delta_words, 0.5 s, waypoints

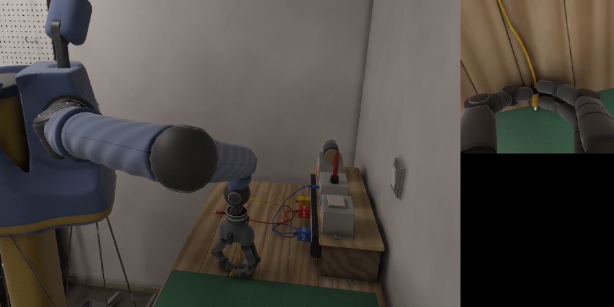R 24 763 1057, 0 100 1, 89 0 -46, 6, tips 0 -19 158, 15 7 160, -15 13 160. Base. Camera 764, 0 34 94, 100 -1 0

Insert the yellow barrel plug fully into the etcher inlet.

R left 1 down 4 tipaway 0 close 6t500506498i500497498m500497499 B500500500
